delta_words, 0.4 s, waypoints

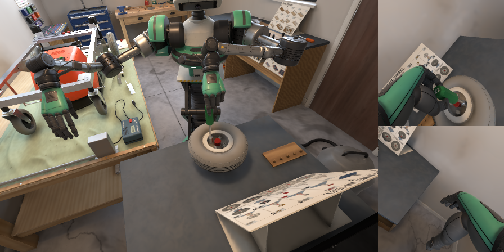R -448 409 471, 0 100 0, 39 0 -92, 95, tips 15 -8 124, 21 102 126, 4 102 125, -12 103 122, -27 100 104. L 46 422 530, 2 100 -8, -1 8 100, 15, tips 15 -25 124, 15 -66 125, 7 -45 62, -10 -43 56, -22 -42 51. Base. Camera 690, -5 69 73, 100 7 0

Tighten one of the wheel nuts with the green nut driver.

R right 0 tipaway 0 open 1t500499500i500501499m500500500l500501499 L down 2 open 4t500503500i500497500m500500500r500500500l501501502 B500500500
